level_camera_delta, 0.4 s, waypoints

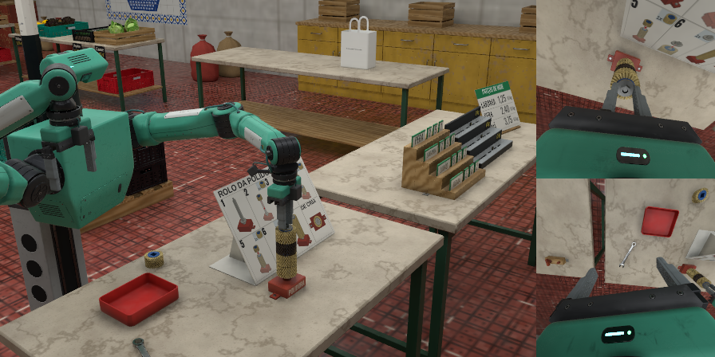R -444 456 1218, 0 100 0, 38 0 92, 110. L 26 706 1470, 0 100 0, 50 0 86, 27. Base. Camera 919, -1 36 93, 100 3 0

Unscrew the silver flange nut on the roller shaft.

R500500500500500500500 L500500500500463500473 B500500500
